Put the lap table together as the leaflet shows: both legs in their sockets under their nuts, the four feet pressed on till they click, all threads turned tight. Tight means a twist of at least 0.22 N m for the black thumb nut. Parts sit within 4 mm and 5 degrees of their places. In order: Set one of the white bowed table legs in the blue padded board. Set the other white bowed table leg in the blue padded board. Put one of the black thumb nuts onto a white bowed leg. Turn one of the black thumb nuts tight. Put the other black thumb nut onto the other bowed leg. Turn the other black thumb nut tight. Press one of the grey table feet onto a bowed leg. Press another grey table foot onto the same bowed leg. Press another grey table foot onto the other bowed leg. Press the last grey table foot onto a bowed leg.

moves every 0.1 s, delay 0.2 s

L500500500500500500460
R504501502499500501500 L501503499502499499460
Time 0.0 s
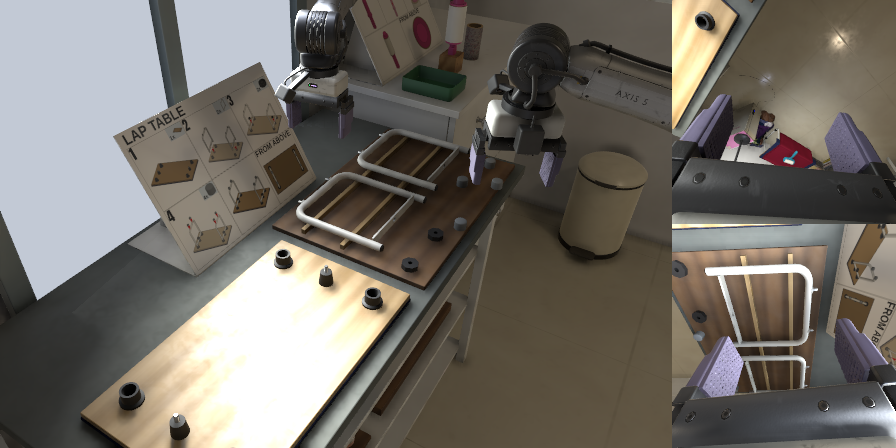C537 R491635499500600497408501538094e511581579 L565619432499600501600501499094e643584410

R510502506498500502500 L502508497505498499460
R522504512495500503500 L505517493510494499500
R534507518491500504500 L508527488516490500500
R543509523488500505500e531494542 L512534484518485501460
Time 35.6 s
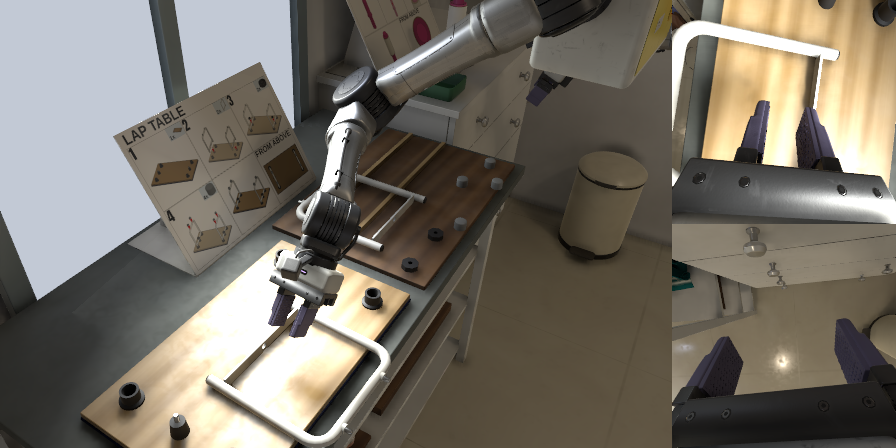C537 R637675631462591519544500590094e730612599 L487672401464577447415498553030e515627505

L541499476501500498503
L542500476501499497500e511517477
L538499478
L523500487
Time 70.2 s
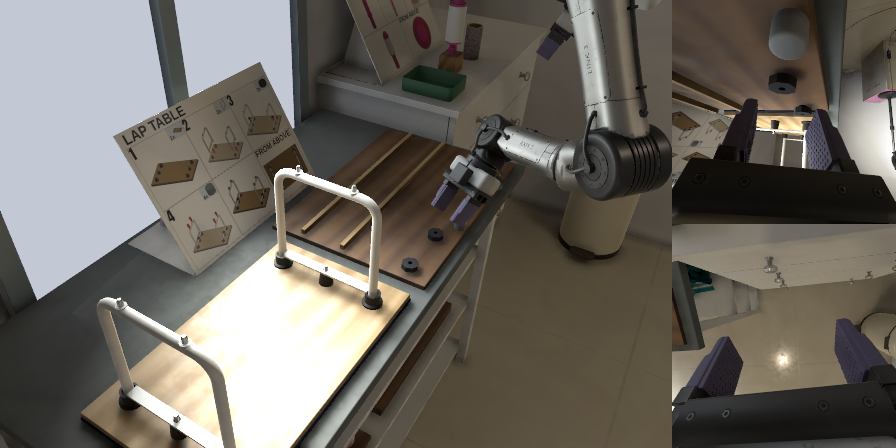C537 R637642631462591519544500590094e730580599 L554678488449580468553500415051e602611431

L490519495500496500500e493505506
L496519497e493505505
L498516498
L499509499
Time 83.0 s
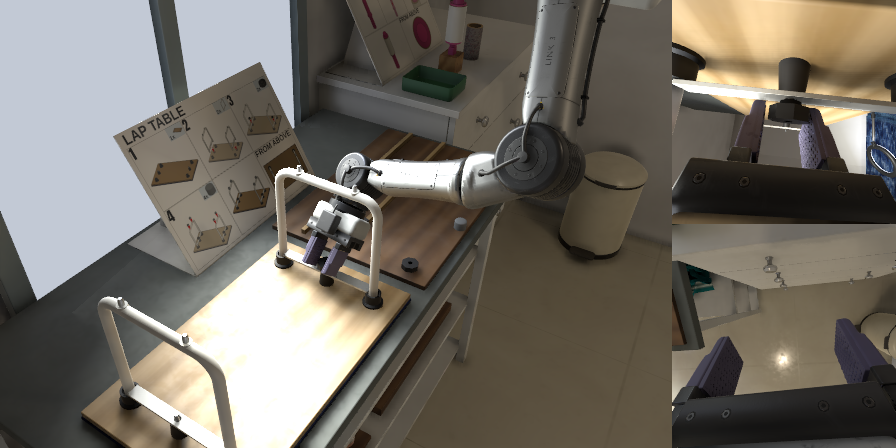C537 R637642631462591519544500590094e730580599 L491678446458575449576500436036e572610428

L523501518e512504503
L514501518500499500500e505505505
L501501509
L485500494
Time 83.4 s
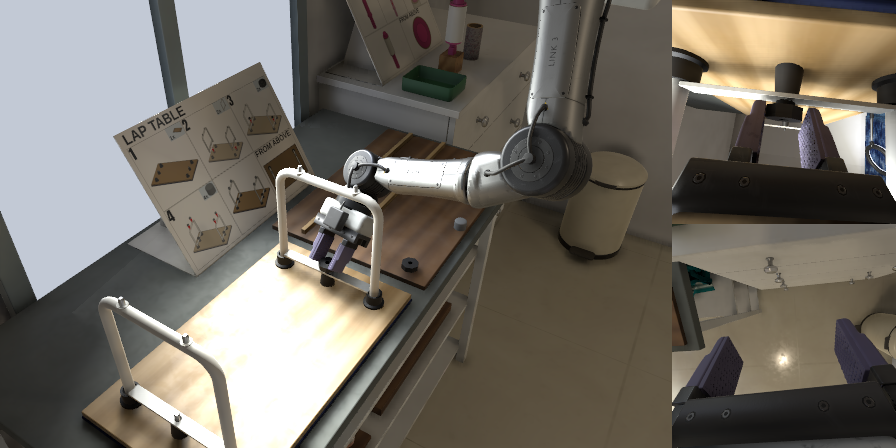C537 R637642631462591519544500590094e730580599 L497679451458575449577500436036e576611429

L478500482
L485499483
L498499491
L513499507
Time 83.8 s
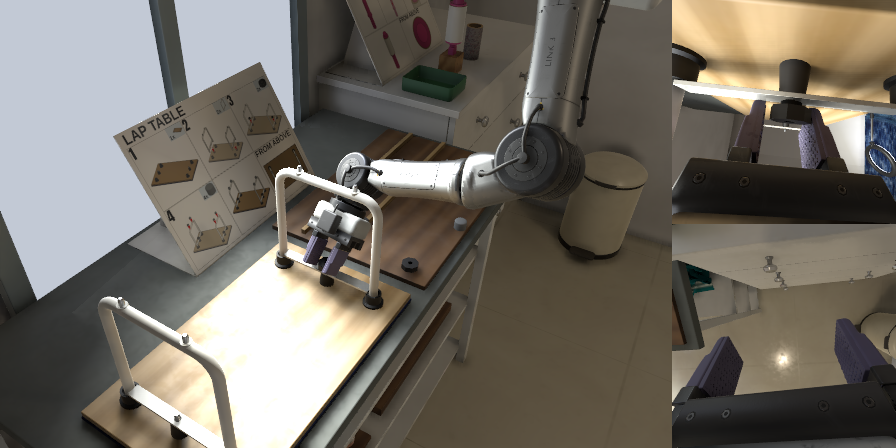C537 R637642631462591519544500590094e730580599 L491679446458575449577500436036e572610428

L522501518
L514501518
L501501509e496501503
L485500493
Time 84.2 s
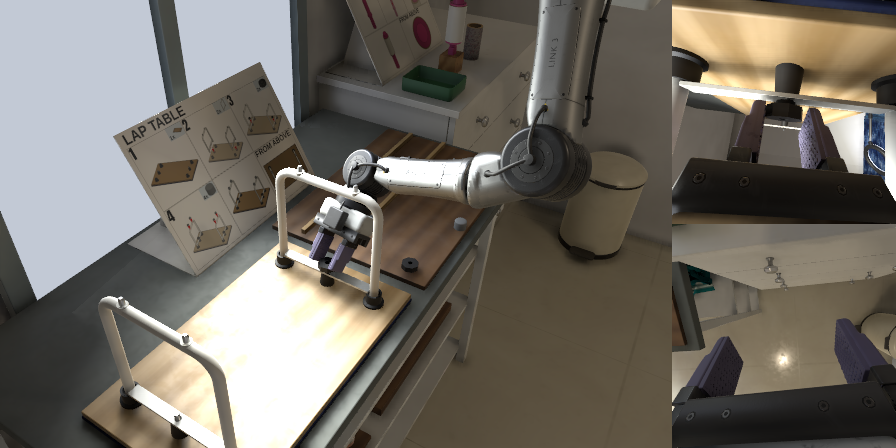C537 R637642631462591519544500590094e730580599 L497679451458575449577500436036e576611429

L478499481
L486499483
L499499492
L514500506
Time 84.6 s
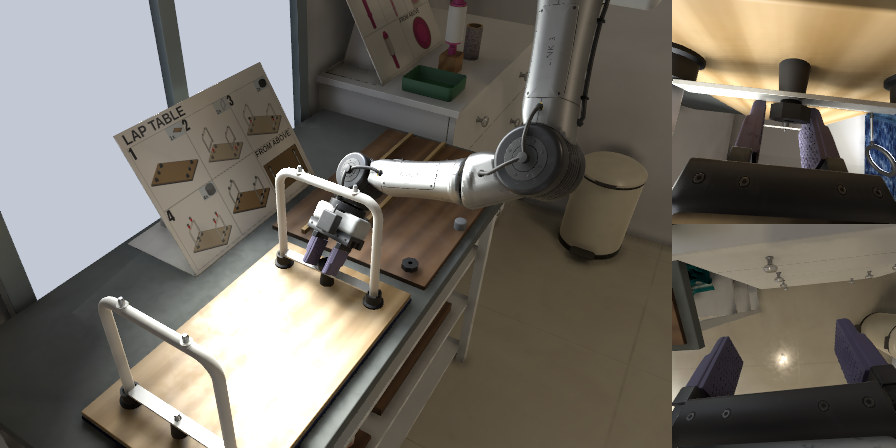C537 R637642631462591519544500590094e730580599 L491679446458575449577500436036e572610428

L521501517
L514501517
L500501509
L485499494e488497499
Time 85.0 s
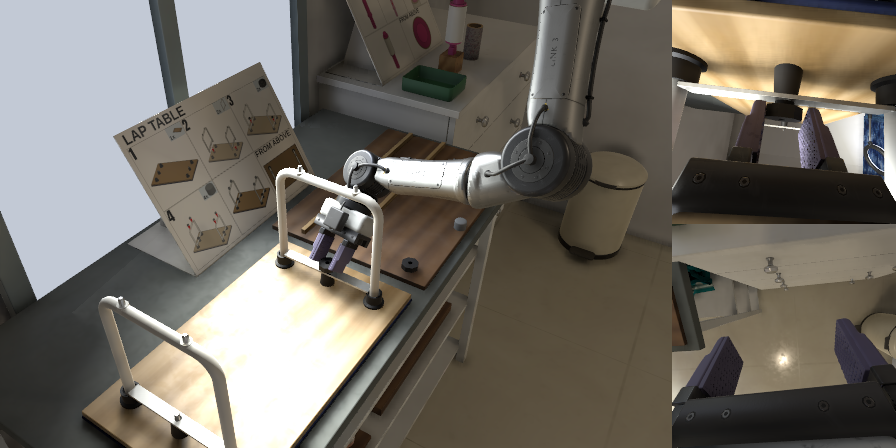C537 R637642631462591519544500590094e730580599 L497679451458575449577500436036e576611429

L479499483
L484499483
L498499492
L513499506
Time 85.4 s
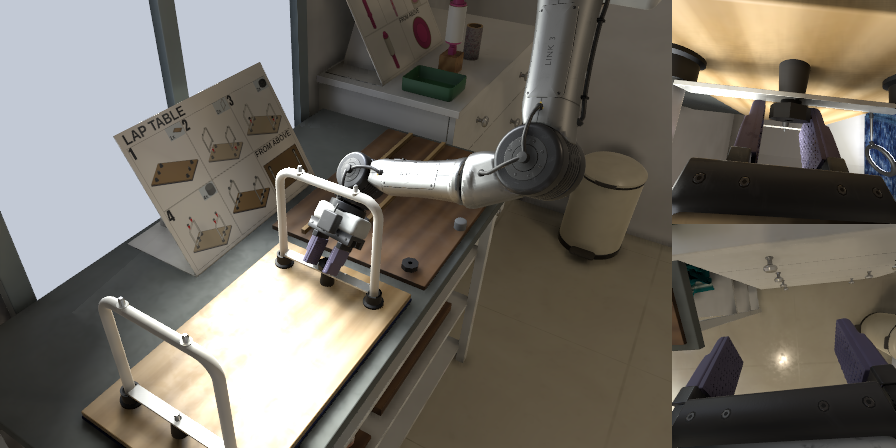C537 R637642631462591519544500590094e730580599 L492679446458575449577500436036e572610428

L521500516
L513501517
L500502509
L485500494
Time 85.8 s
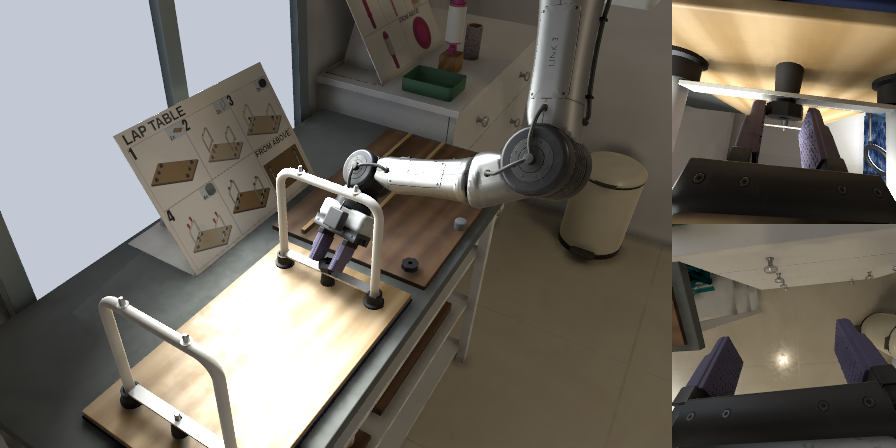C537 R637642631462591519544500590094e730580599 L497678451458575449577500436036e576611429

L479499483e486494494
L486498484
L498498491
L513500505
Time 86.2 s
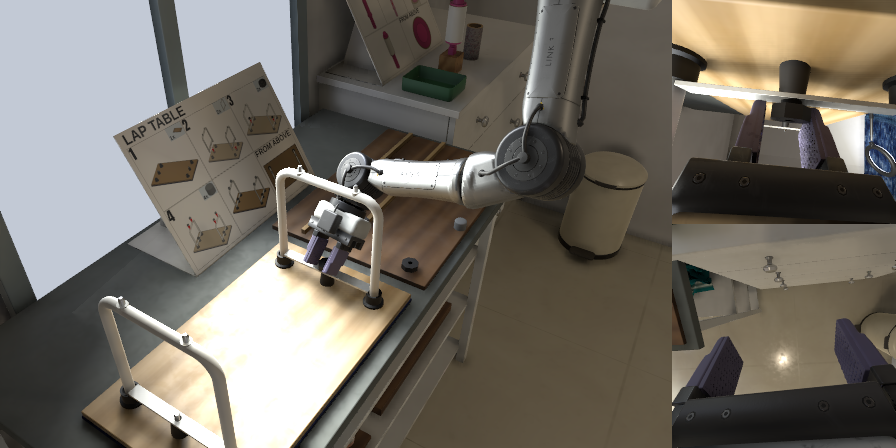C537 R637642631462591519544500590094e730580599 L492678446458575449577500436036e572610428

L520501516
L514501517
L501501509
L486500494
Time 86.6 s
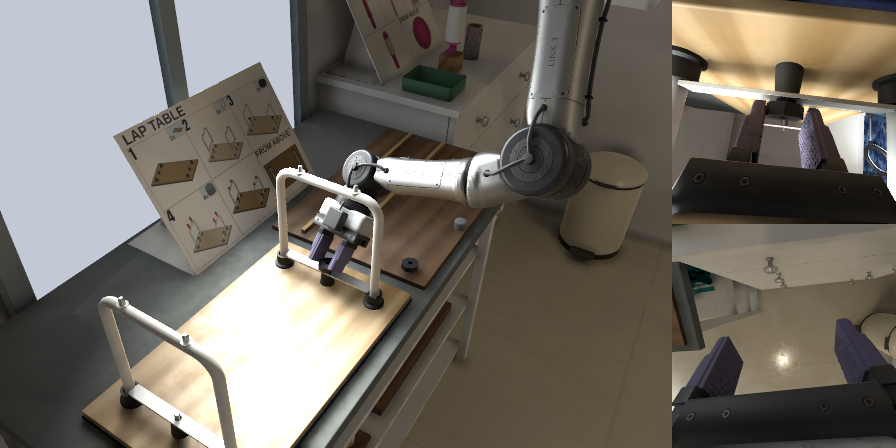C537 R637642631462591519544500590094e730580599 L497678451458575449577500436036e576611429

L479500483
L486499484
L499499492e499494492
L513500506
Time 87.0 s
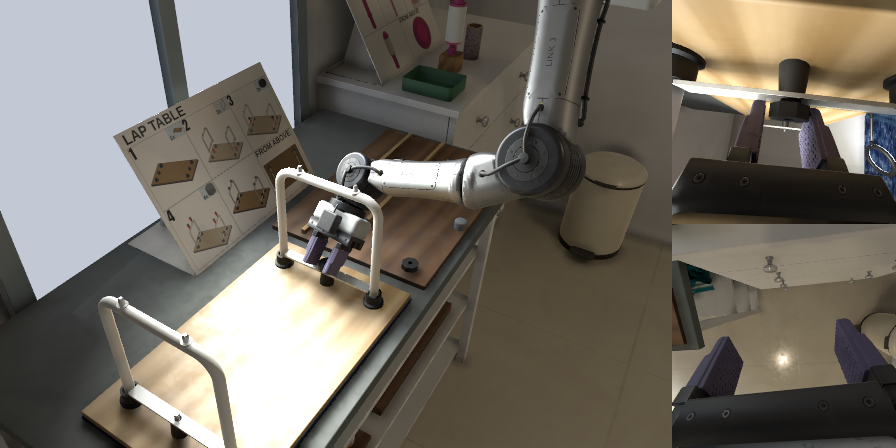C537 R637642631462591519544500590094e730580599 L492679446458575449577500436036e573610428

L520501516
L513501517
L501501510
L485499494
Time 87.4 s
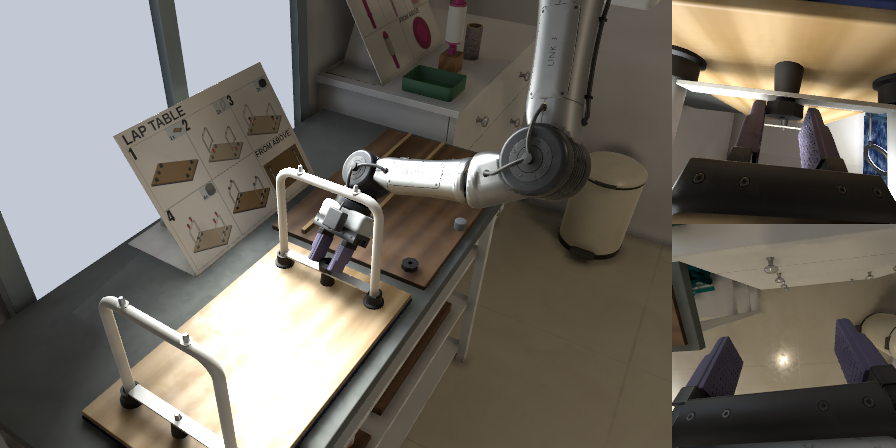C537 R637642631462591519544500590094e730580599 L497679451458576449577500436036e576611429

L479499483
L486499484
L499499491
L513500504
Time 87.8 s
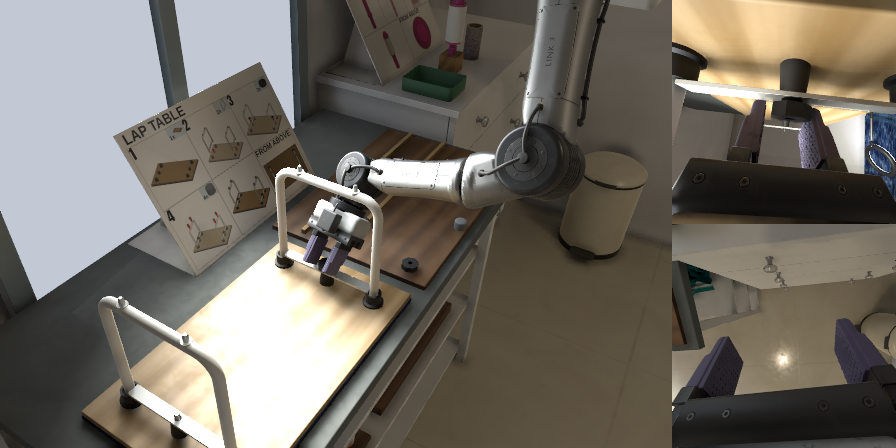C537 R637642631462591519544500590094e730580599 L492678447458575449577500436036e573610428

L520501515e510503501
L514502515
L503501508
hold
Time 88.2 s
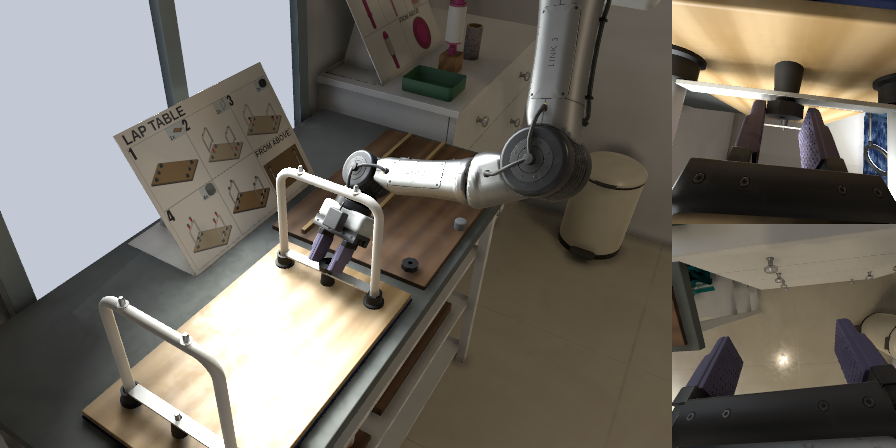C537 R637642631462591519544500590094e730580599 L497679450458575449577500436036e576611428

hold
hold
hold
hold
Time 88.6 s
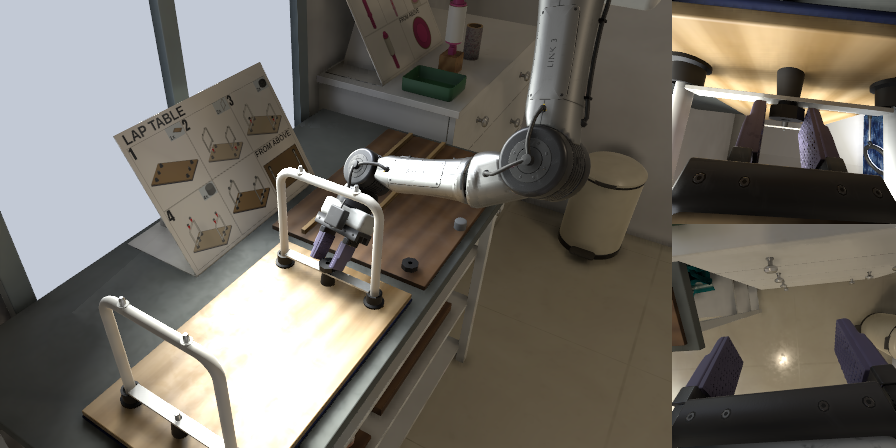C537 R637642631462591519544500590094e730580599 L496678451458575449577500436036e575611429

L499500498500496500500
L499500497500491500500
L499500497500487500500
L500501497500485500500
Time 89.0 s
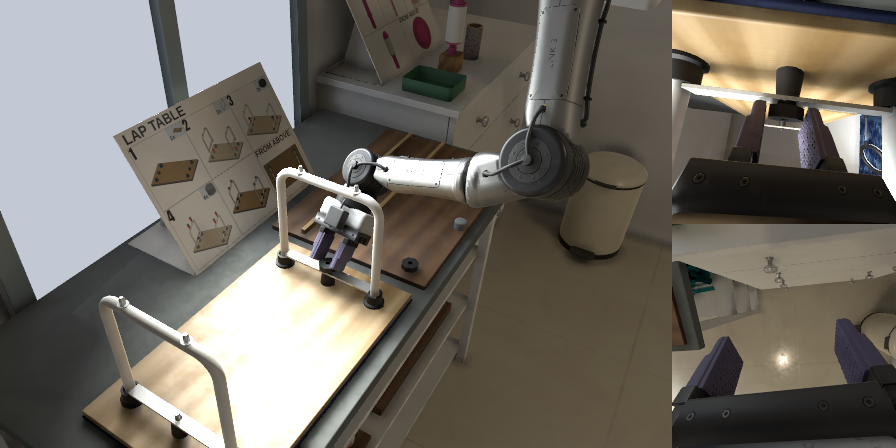C537 R637642631462591519544500590094e730580599 L496678450461575447581500441036e575612430

L499500496500485500500
L500500496500485500500
L499500496500485500500
L500500497500487500500
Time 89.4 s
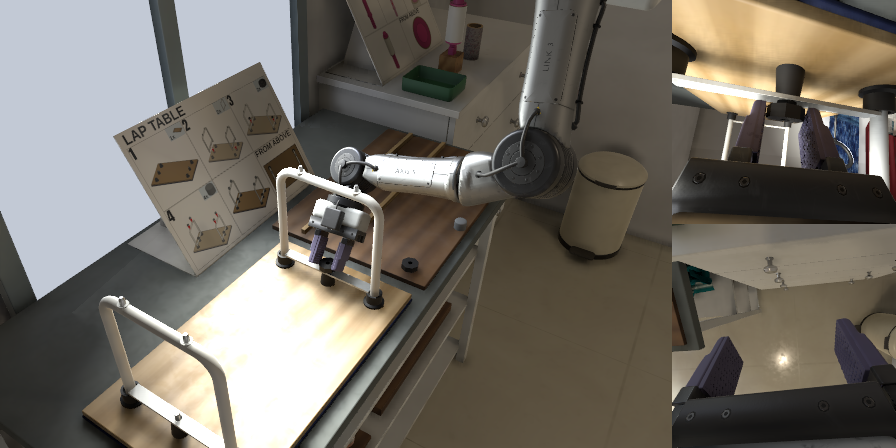C537 R637642631462591519544500590094e730580599 L495678448474575440592500460036e574616437

L500500499500492500500e495501506
L500500499
hold
L500500500500500500464
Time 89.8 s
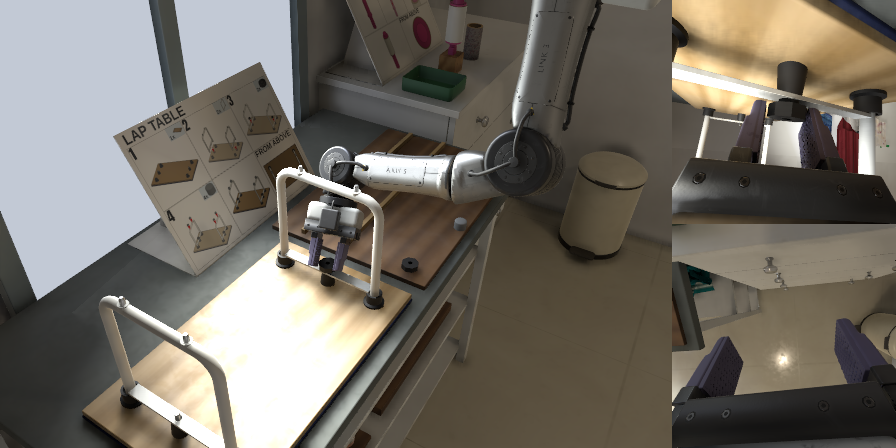C537 R637642631462591519544500590094e730580599 L495679447482575437596500473036e572617440

hold
hold
hold
hold
hold
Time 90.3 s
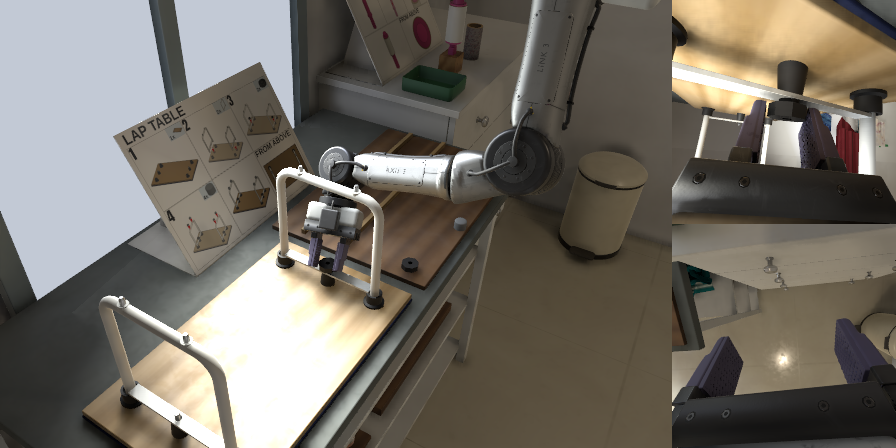C537 R637642631462591519544500590094e730580599 L496679447482575437596500473034e572617440

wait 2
L499500501500507500500
L498500501500515500500
L497500501500518500500
L497500501500518500500
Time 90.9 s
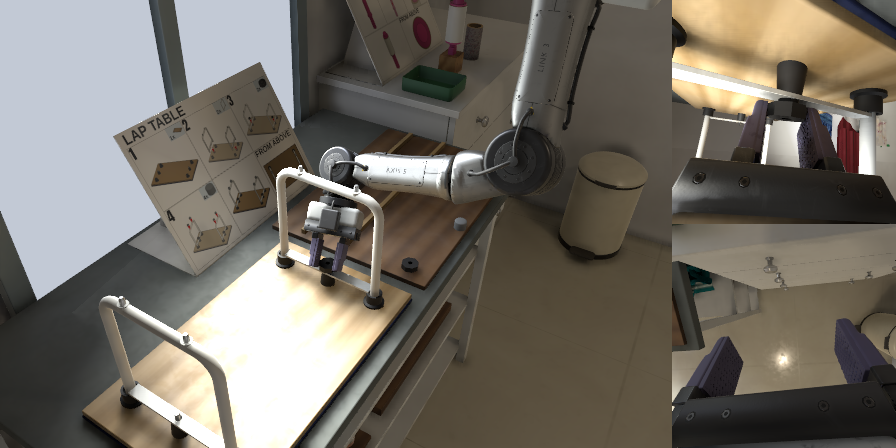C537 R637642631462591519544500590094e730580599 L495679448478575438594500467033e573616437

L498500501500519500500
L497500501500519500500
L498500502500518500500e499487480
L498500502500518500500
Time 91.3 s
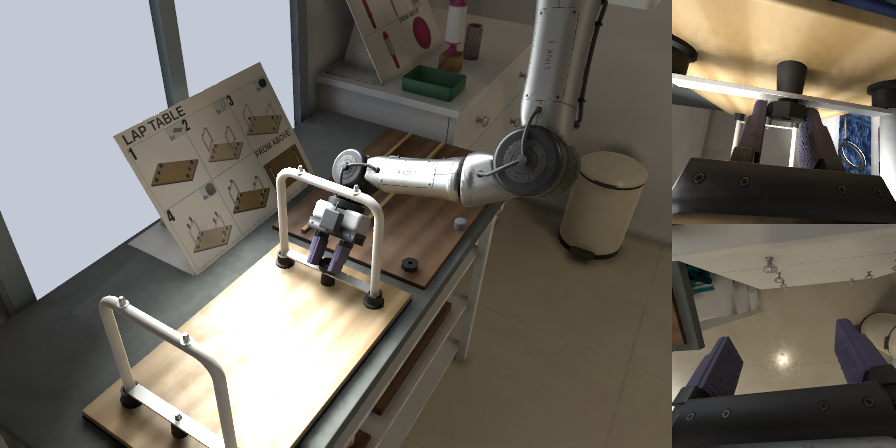C537 R637642631462591519544500590094e730580599 L494679448463575446582500443034e574612430

L499500502501518499500
L499500502500518499500
L499499502500517500500
L500499503500518500500
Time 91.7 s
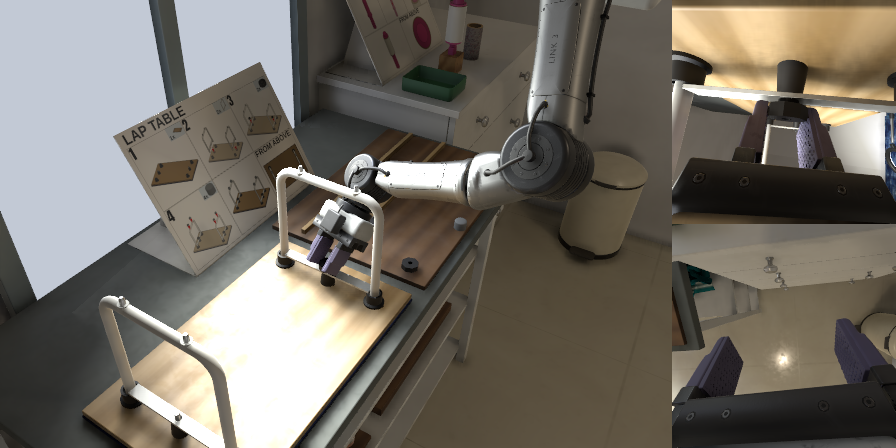C537 R637642631462591519544500590094e730580599 L493679448450575458565500424031e574606423

L500499503500519500500
L500499502500517499500
L500499502500512499500
hold
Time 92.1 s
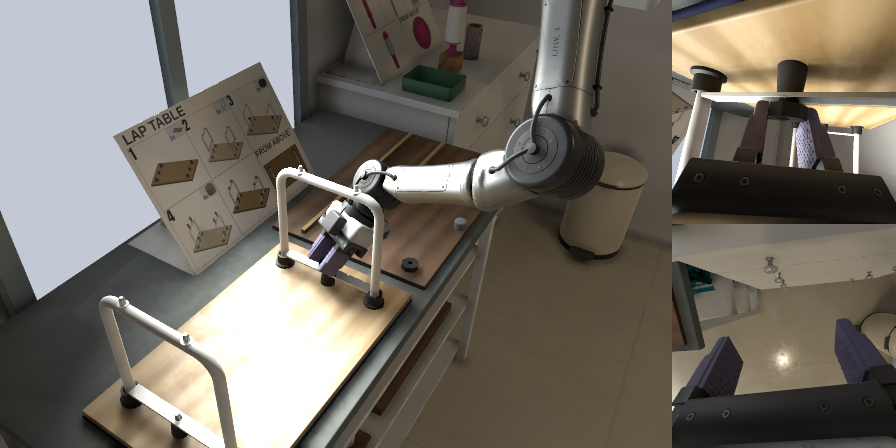C537 R637642631462591519544500590094e730580599 L493679449441575471544500410031e573601417

hold
L500499500500502500519
L500498500
hold
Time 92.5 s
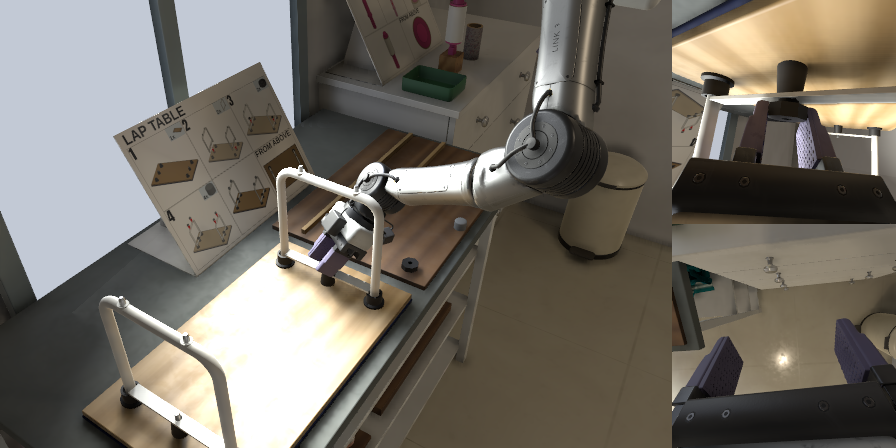C537 R637642631462591519544500590094e730580599 L493679450440576475539500408031e573600416

hold
hold
hold
hold
hold
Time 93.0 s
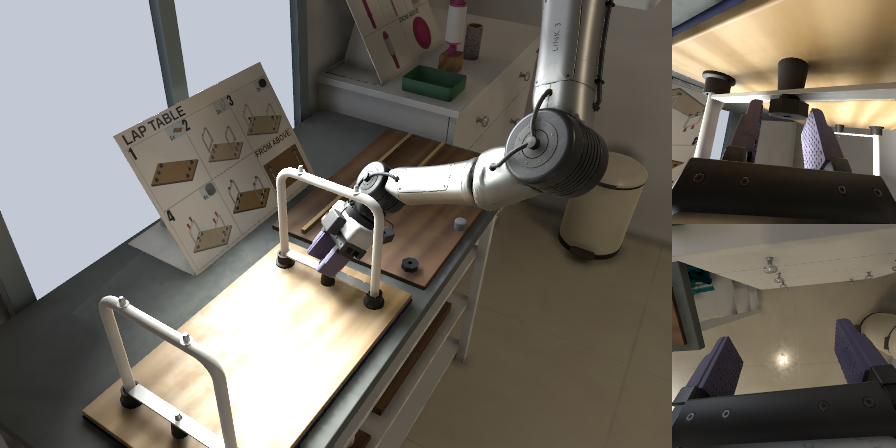C537 R637642631462591519544500590094e730580599 L493678450439576475538500407050e573599415

hold
hold
L501501500
hold
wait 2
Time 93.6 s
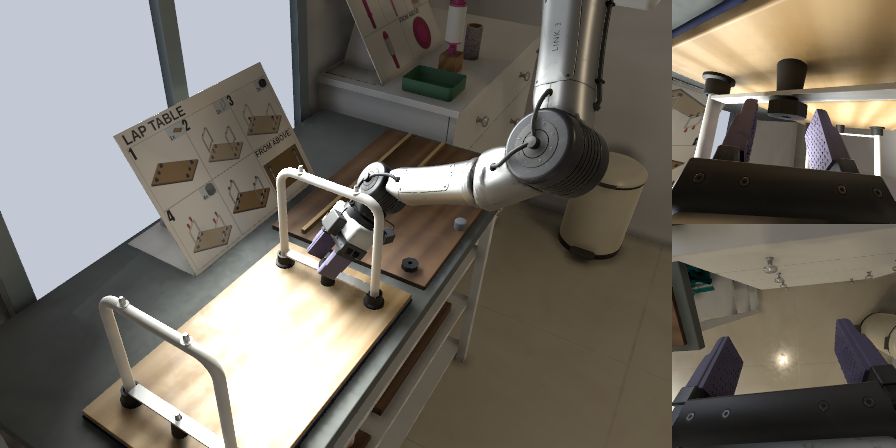C537 R637642631462591519544500590094e730580599 L493678450439576476537500407050e573599415

L505498501e501498498
L510495503e504497496
L519492506e510497495
L526490510500499500500e516498495
L533491512500497500500e521500498
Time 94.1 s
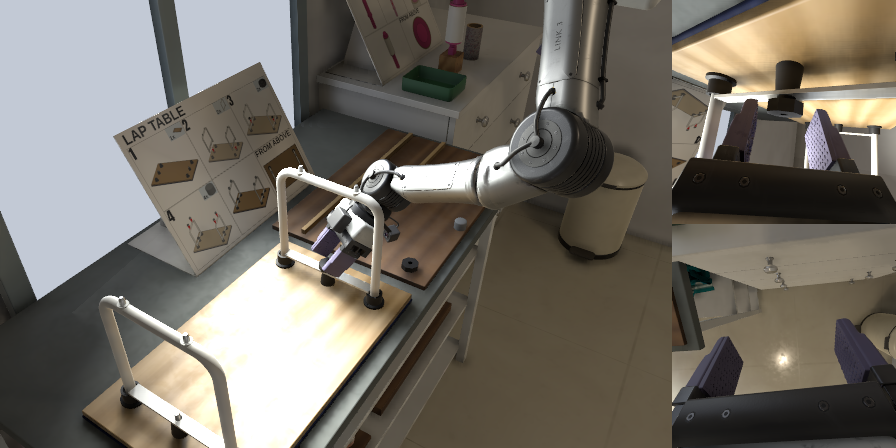C537 R637642631462591519544500590094e730580599 L497676451439576476537500407050e575598414

L538493513500494499500e525504502
L545499515501488498500e532512511
L550505517502482497500e538519520
L553507519503478496500e542522526
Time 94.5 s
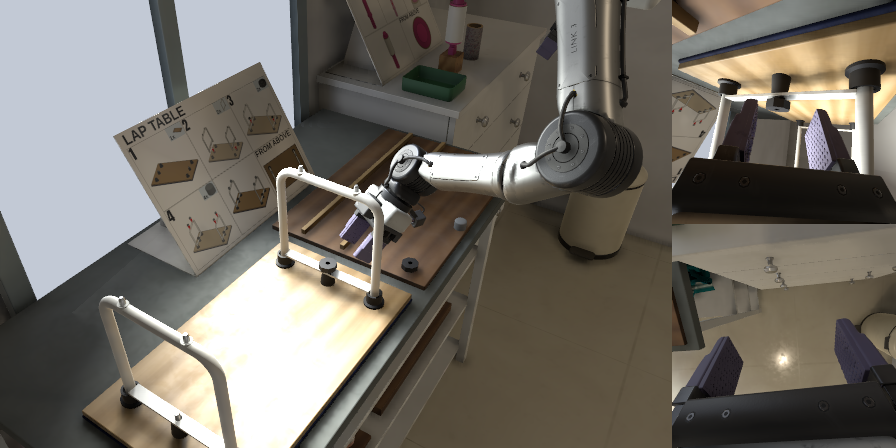C537 R637642631462591519544500590094e730580599 L513674457443577470546500411050e586600415

L553507519503478496500e542519528
L548506516502482497500e537513525
L540505513501487498500e529508519
L522503508501493499500
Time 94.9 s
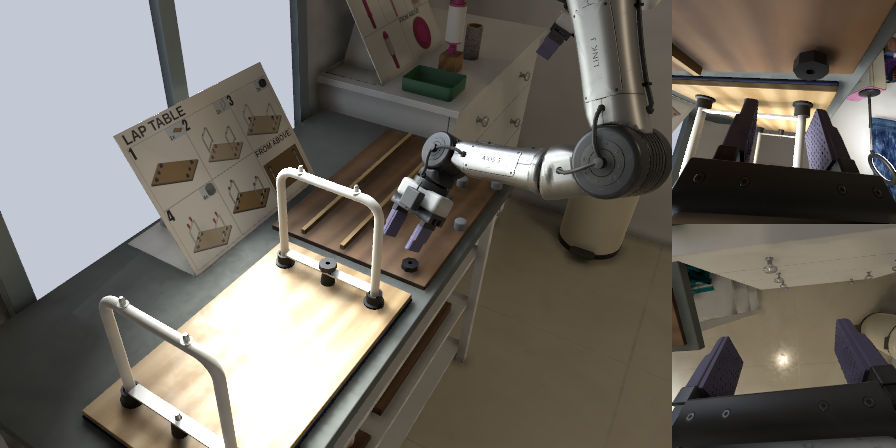C537 R637642631462591519544500590094e730580599 L535676466458581459571500429050e603608427

L507501503
hold
hold
L496501497500506499500
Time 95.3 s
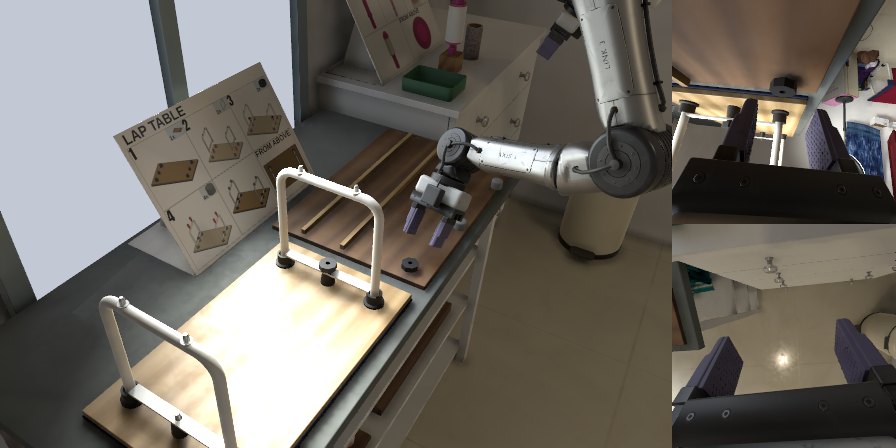C537 R637642631462591519544500590094e730580599 L541677468462582457575501434050e607609429

L490502492500512499500
L484504486500518500500
L482507485500521500500
L487514489500516499500
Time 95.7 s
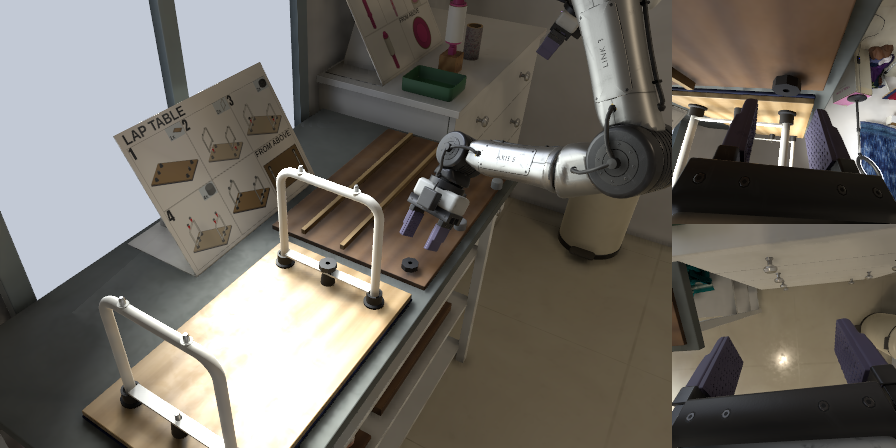C537 R637642631462591519544500590094e730580599 L537678465456582463564500423050e603605423

L492520494500508499500e487498495
L496521498500503500500e492504503
L498518499500501500460e496505506
L500511499500500500460
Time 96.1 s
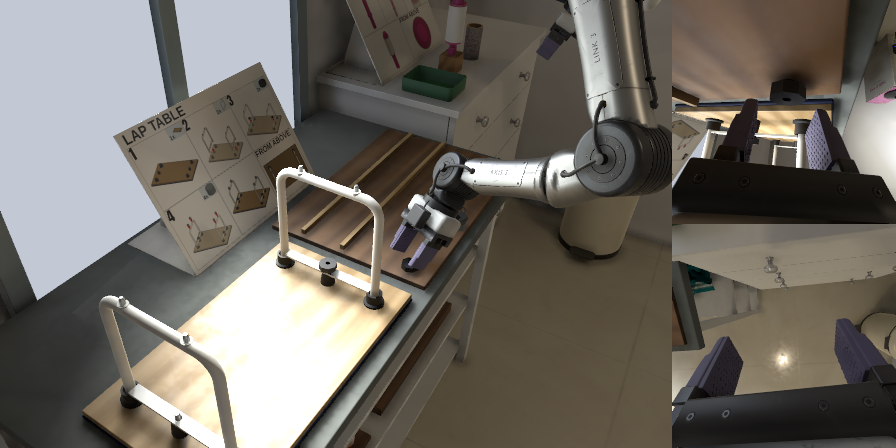C537 R637642631462591519544500590094e730580599 L533685461451582471551499414050e597603420

L500504500501500500460
L500500500500500500460
L500499500500500500464
hold
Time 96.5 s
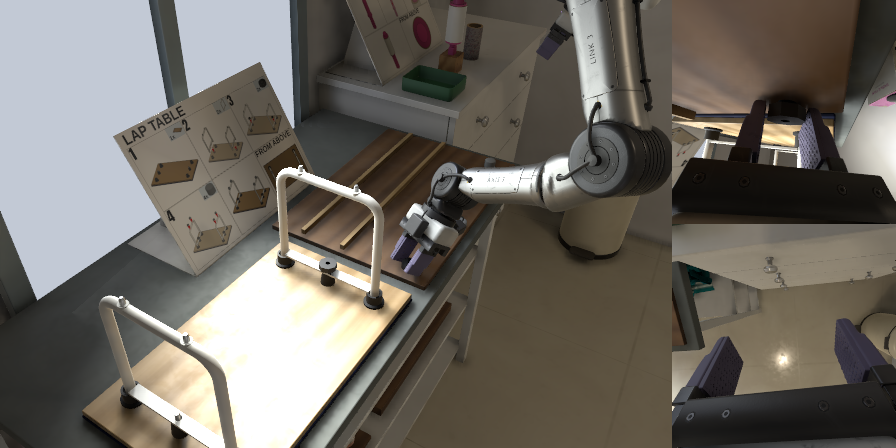C537 R637642631462591519544500590094e730580599 L533688461451582471550500414031e597604421

L500500500
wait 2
L500495500
L500489500
L499480500
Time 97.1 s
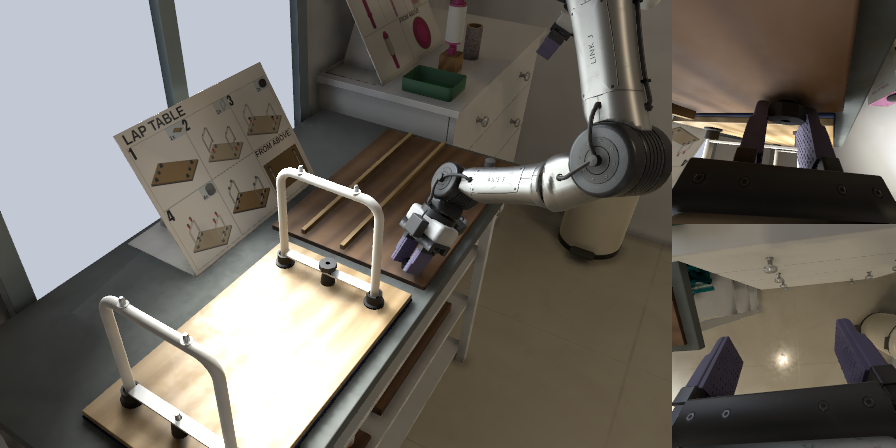C537 R637642631462591519544500590094e730580599 L533688461451582471550500414031e597604421

L496472500
L490464502500501499500e490488486
L482460504e482488485
L474458505501502499500e476489487
